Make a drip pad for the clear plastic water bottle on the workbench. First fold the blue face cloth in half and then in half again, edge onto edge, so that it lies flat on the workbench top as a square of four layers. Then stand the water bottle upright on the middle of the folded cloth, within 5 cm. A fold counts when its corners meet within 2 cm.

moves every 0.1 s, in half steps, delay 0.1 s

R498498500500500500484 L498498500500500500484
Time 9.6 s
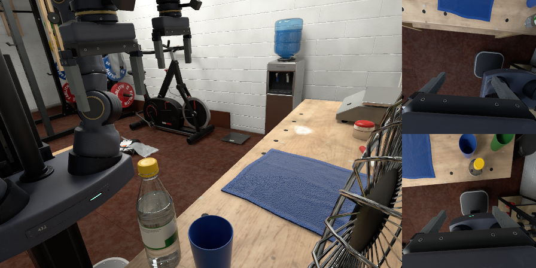C522 R459524354500600500442500419110e384466332 L479518432500600500442500419110e403464450

R505506503500506500500 L508508499500506500500
R514520508502516500467 L524520499500516500467
R525532512504526499500 L541534500500528500500
R534542516506536501471 L557546499500536500460
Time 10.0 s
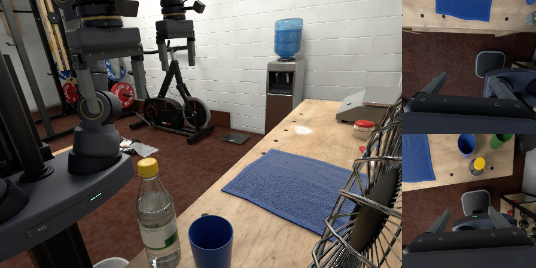C522 R462528356500600502433501426077e387467333 L484522432499600500433500426090e409464451

R545552520506544501500 L571558497500544500471
R552562525506550501481 L581566497500550498469
R556566526508554500500 L589572497500556498500
R558568526508556499481 L591574499500558498481
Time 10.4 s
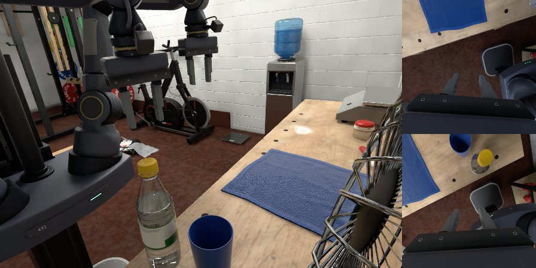C522 R473541361500600507411503455044e398471337 L502536431499600500410499456045e428465451

R555566524508556499500 L589572497500556498500
R554566526508556500500 L587574500500556498500
R556566526508556500500 L589572499500558498500
R558568526508556499500 L591574499500558498500
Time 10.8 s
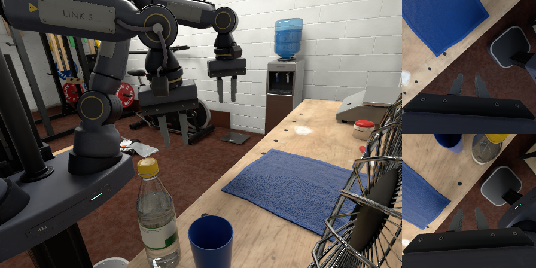C522 R486556366503599512400504497028e410479343 L522553431499600500400499497029e450471450

R555566524508556499500 L589572497502556498500
R555566524508556499500 L591572497502556498500
R553562522508552499500 L585568498500554498500
R551558523508550500500 L581566499500552498500
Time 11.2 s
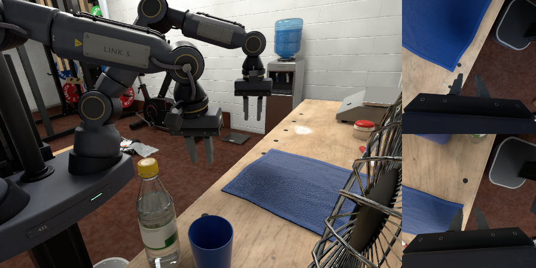C522 R497569371508599514405503532028e418486348 L539567430499600500406499533029e465480449

R545552520506546501500 L571556499500546498500
R536542516506536499500 L557544497500536498500
R527530511504528499500 L542532498500528498500
R518520507502520500500 L529522501500520498500
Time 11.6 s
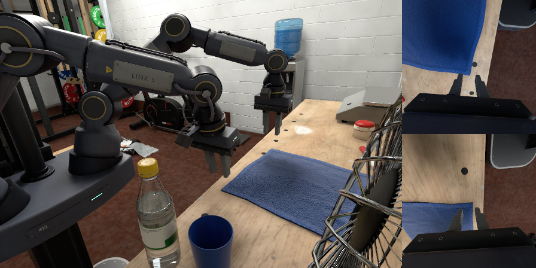C522 R508580375512598516422500562028e427498354 L555580430499600500422499563029e482497447

R509512504502510498500 L516512501500512498500
R502504502502504498500
R496498499 L498498498
hold
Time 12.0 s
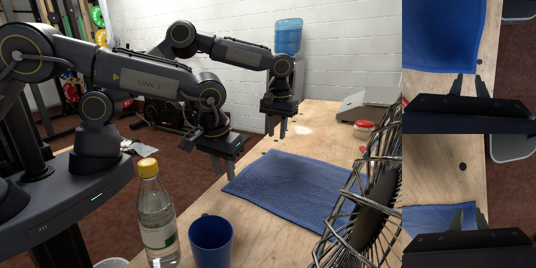C522 R509582376514598516425500566028e427499355 L558582430500600500426500567029e484499447

hold
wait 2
R496496499 L496494499
L494494499
hold
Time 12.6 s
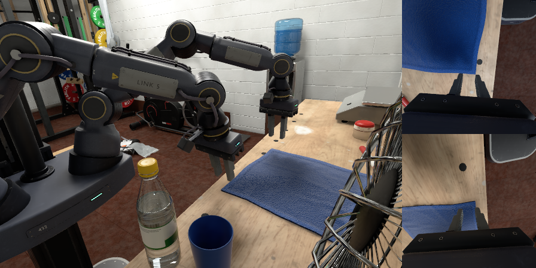C522 R509582376514598516425500566028e427499355 L557581430500600500426500567029e484499447

hold
hold
R503512504 L498514500
R510534512 L498540500
R516548517 L500552502
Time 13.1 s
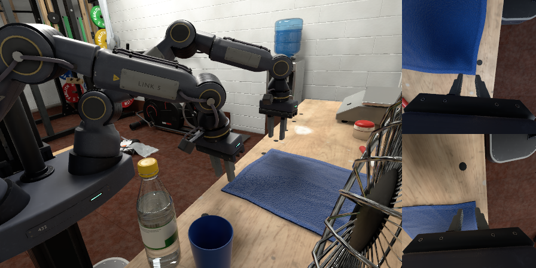C522 R510585377514598516425500566028e429502356 L557586430500600500426500567029e485501447

R518544519 L500546502
R513532516500502500500 L498532502500502498500
R508524511 L498522500
R505516507 L498516500
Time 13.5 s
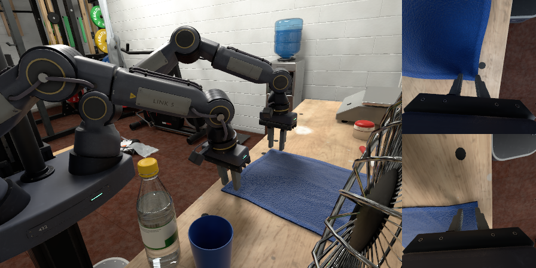C522 R514594381514598516425500566028e433510358 L558594431500600500426500568029e487504447

R500512502 L498512500
R498508500 L496508501
R498508500 L496506499
R498508502 L496508499
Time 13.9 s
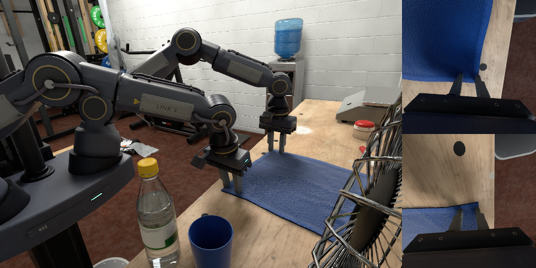C522 R515596381514598516425500567028e433512358 L558596431501600500426501568029e487505447

R498508500500500500486 L498506498500500502490
R500506498 L499504496500500502490
R505506493500500500490 L505506493500500500490
R506506491500500500490 L508506490500500500490
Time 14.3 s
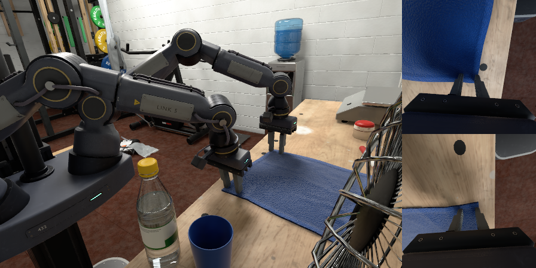C522 R516596381514598516425500567020e434513358 L558596430500600500426500568019e488506446

R506506491500500500490 L506504489500500500491
R503506493500500500493 L504504491500500500491
R499506496500500500491 L501504494500500500491
R496506499500500502495 L497504496500500500492
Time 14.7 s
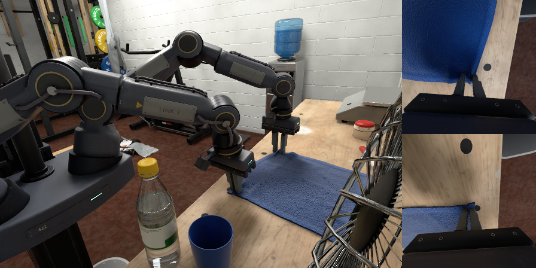C522 R517596379515598516425500567005e435514358 L560596429500600500426500567010e489507445

R496506499 L496504499500500500495
L498504498500500500495
L496504499500500500495
hold
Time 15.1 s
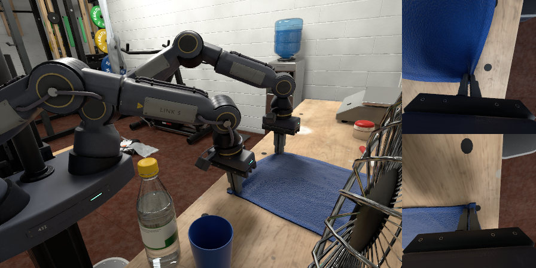C522 R517596379514598516425500567003e435515358 L560596429501600500426500567004e489507445

hold
R482500503 L484498503
R467494508498500500500 L469492508498500502490
R448490514 L450488514
R432486519 L434484519
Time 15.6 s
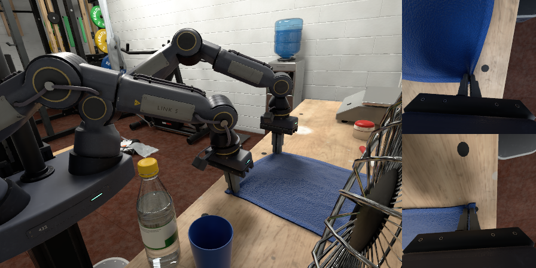C522 R513595381514598515426500567003e431507359 L556596430500600500426500567004e485502448

R423484521 L424482520
R417484522 L419482524
R419478526500500502500 L420478527
R424470529 L424470531
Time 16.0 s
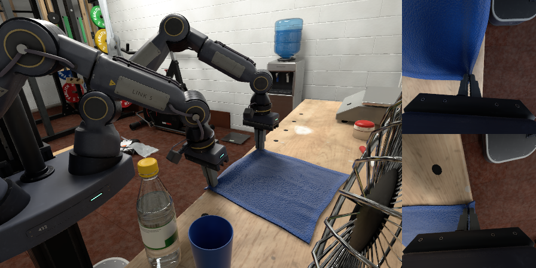C522 R497592385514598515426500567003e421493361 L540592435500600499426500567004e474490453

R437464530 L437464530
R451462530 L450462528
R464470523 L464468523
R476480515 L477478517
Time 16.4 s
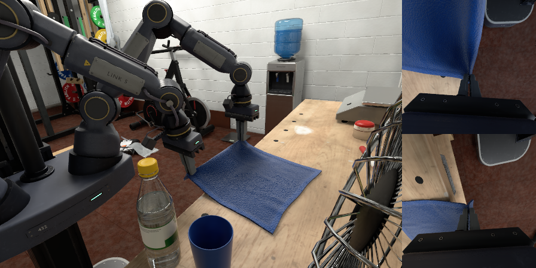C522 R485585392514598515426500567003e413484364 L528585441500600499426501567004e463481456

R487488507 L487488509
R494494501
hold
hold
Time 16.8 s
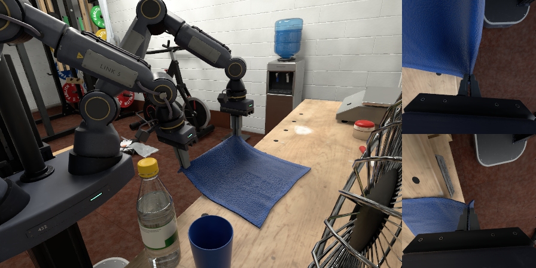C522 R483583393513598515426500567003e411483364 L526583443499600499426500567004e462480456

hold
R507492482 L507490484
R520484466500498500500 L520482468500498500500
R535476447500496500500 L535476451502496500500
R543472437500496500500 L544472443502496500500
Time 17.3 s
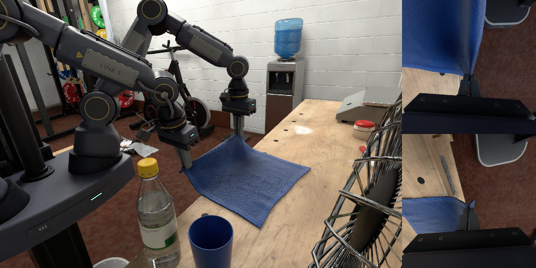C522 R486581388513598515425500566003e413484360 L529581439499600499425500567004e465481454

R551474435 L554474439500496500500
R557478436 L559478438
R561490437 L564490439
R562504439500498498500 L564502441
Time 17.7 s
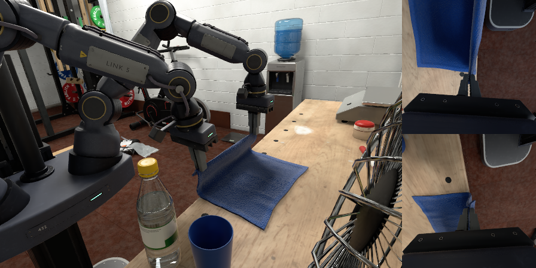C522 R498576375513598516424499565003e420489353 L541576425499600500424499565004e475488447

R562520441 L564520441
R560532442 L561532444
R551540449 L552540453
R541542460 L542540462
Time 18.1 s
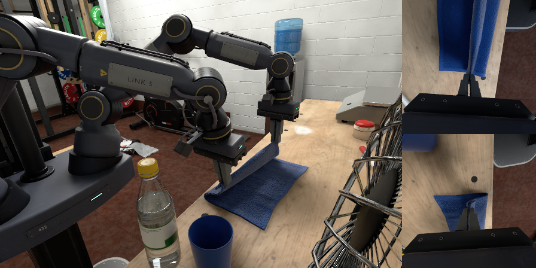C522 R510580363513598516423500564003e428499349 L554580414499600500424499565004e484497440

R529536470 L531534472
R519526480 L521524480
R508512490 L508512490
R499504496
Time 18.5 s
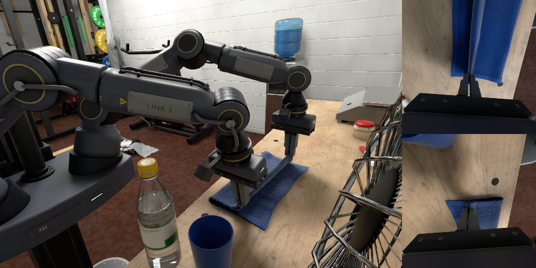C522 R518588356513598516424500564003e434511345 L562589407499600500424499565004e491508433

hold
hold
R512512490 L502512498
R525524483500500500519 L504524497500500500518
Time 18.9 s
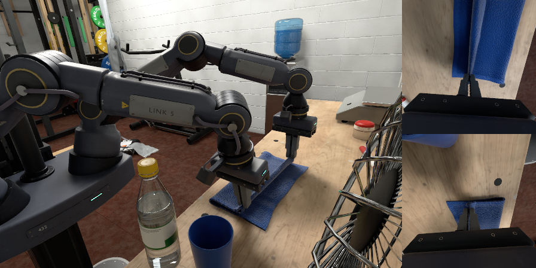C522 R519589356514598516424500564003e435513345 L562589407499600500424500565004e492509433

R518522486 L504520497
R503506495500500500500
L496496501
hold
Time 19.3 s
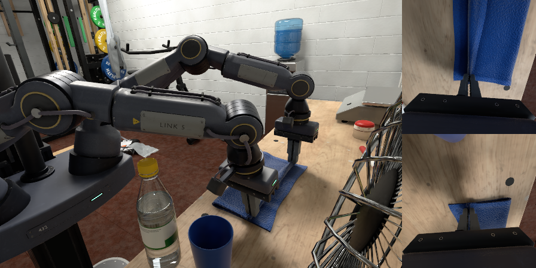C522 R522592354513598516424500565014e437519344 L563592406499600500424500565016e492511433

hold
R498498498498500498510 L497498496500500498510
R508498490495500495500 L508498488497500494500
R523498479492500489504 L522498477492500489504
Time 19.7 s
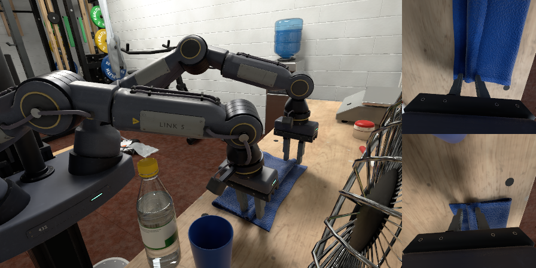C522 R523592353514598515424501565032e437519345 L563592406500600499424500565032e492511432

R529500470489500486500 L529500470487500486500
R529494472489500486500 L527494472487500486500
R521470480492500489500 L521468482492498489500
R506444487493498493500 L512446490495494493500
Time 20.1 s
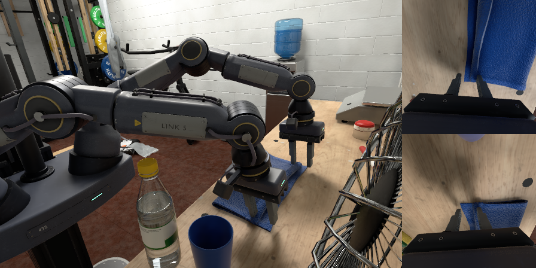C522 R529591348523597508424513564036e438522344 L570592400509599491425513564036e493512432

R477422496487486498500 L497446496498476498500
R448416504478472502515 L485466505499458504496
R428418508472462505500 L480480510499448506500
R420426507471458506530 L478488512499446506500
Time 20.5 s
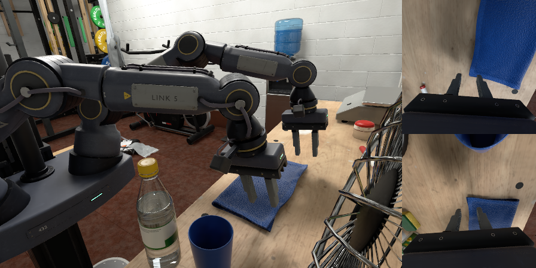C522 R523575347523597499416520550036e430503348 L569583400511599492412513546036e490506432

R420432505469456506500 L480494510501446506500
R418430507469454506500 L480496510501444506500
R418430507469456508500 L478496510499444506500
R420430507467456508500 L478498510499444506500
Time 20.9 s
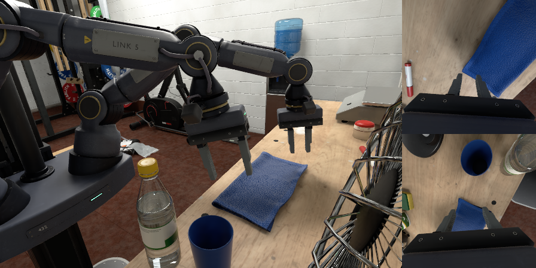C522 R509562349522597486405524519066e419488353 L566582403509599496401509512032e489503431

R420430507467456508500 L480498510499444506500
R420432505469456506500e422444505 L480498510501442506500
R424438498469456506500 L478498510501444506500
R427442490469456508500 L477500508499446506500
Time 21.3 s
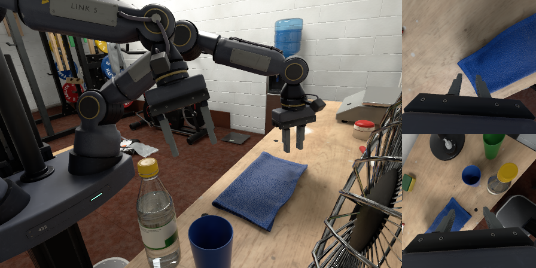C522 R490546350526592469405519477066e397471355 L561582405505600499407504464032e487500429

R432454472471460508500 L479500508499448506500
R438468455472462505500 L481498510499450504500
R451484446476468504500 L483498507501460504500
R463492446482476503500 L487498505501468504500
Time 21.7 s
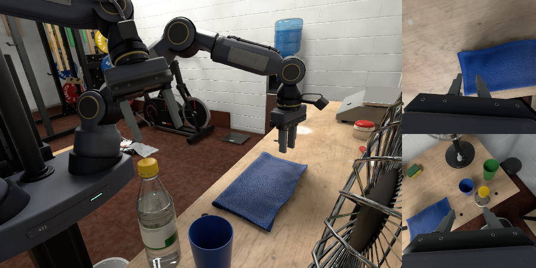C522 R477538345532586460414508449066e385465352 L558582407502600499424501435032e486498429

R473496456486482503500 L490500502500476502500
R482498471490488502500 L493498503500484502500
R489498486
hold
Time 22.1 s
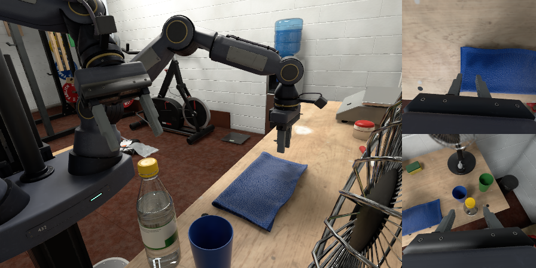C522 R471537335537582456423500436066e377463347 L556582408499600500439500421032e485497429

hold
hold
L496510499
L495534497
L494548499
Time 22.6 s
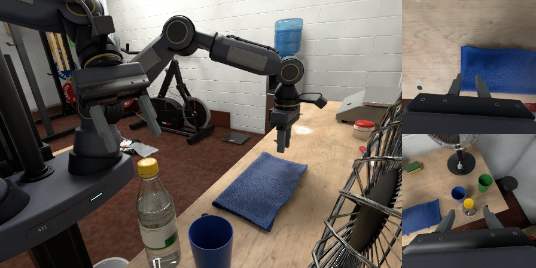C522 R471537335536582456423500436066e377463347 L556584408499600500438500421032e486498428

L494546499500502498500
L494536499
L494528499
L496516501
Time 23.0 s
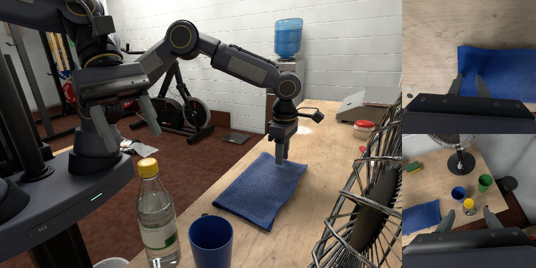C522 R471537335536582456423500436066e377463347 L555594408500600500438500422032e487501428

L498512500
L498508500
hold
L496506499500500502490
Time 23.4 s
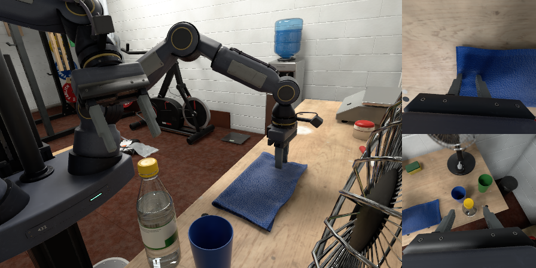C522 R471537335536582456423500436066e377463347 L555596408500600500438500422032e488502428

L493504495
L490504492500500500490
L488504488
L488504490
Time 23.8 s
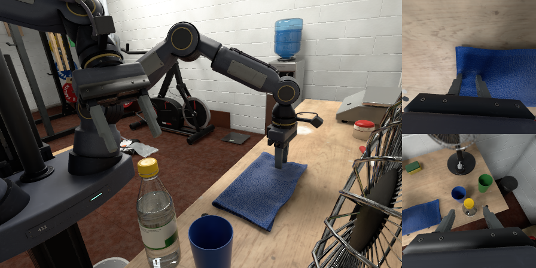C522 R471537335536582456423500436066e377463347 L554595407500600500438500422026e487501428

L491504494500500502490
L491502494498500502490
L493504495498500500490
hold
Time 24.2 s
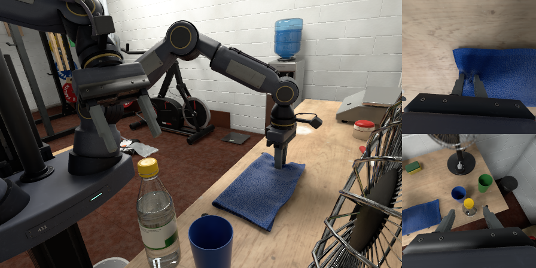C522 R471537335536582456423500436066e377463347 L553595406500600500438500422019e487500428

L496504499500500500493
L496504499500500502494
hold
hold
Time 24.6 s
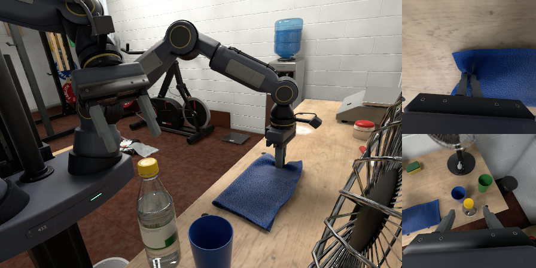C522 R471537335536582456423500436066e377463347 L553595406499600500438499422008e487501427

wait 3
L493484495
L488462490
R496498499 L482440479
L474428468
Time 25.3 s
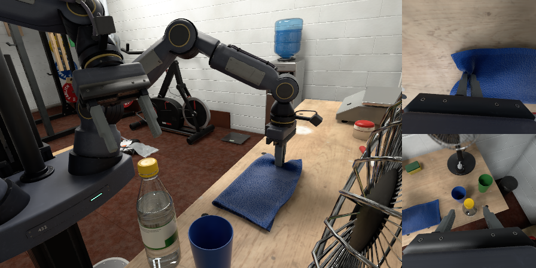C522 R472537335536582456423500436066e377463346 L552590404499600500438499422008e485496427

L466430460
L460436451500502500500
L454452442
L449466434
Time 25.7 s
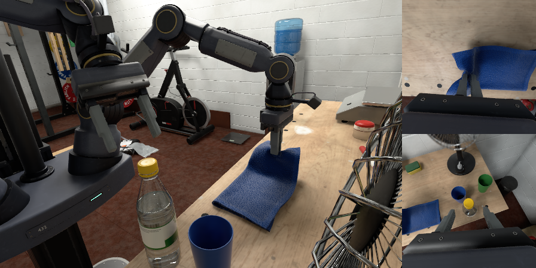C522 R471537335536582456423500436066e377463346 L546578396499600500437499422008e479490426

L446484433
L444500431
L444520431
L449534436
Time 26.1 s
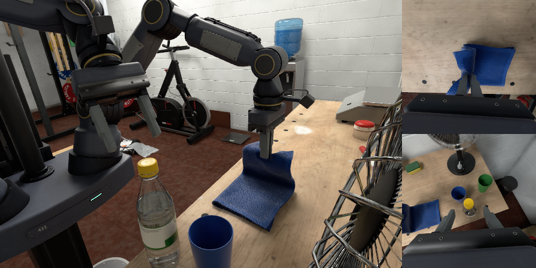C522 R471537335536582456423500436066e377463347 L534574380499600500437499422008e474484419

L455542445
L463542454500500498500
L471534467
L479526477
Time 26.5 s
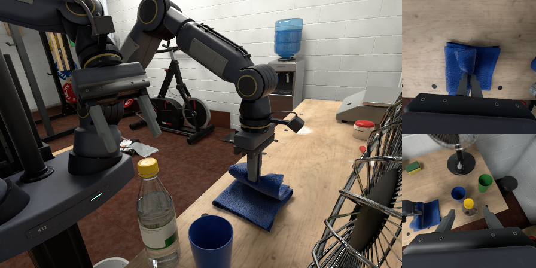C522 R471537335536582456423500436066e377463347 L525584369500600500437500422008e474486413

L490514490
hold
hold
hold
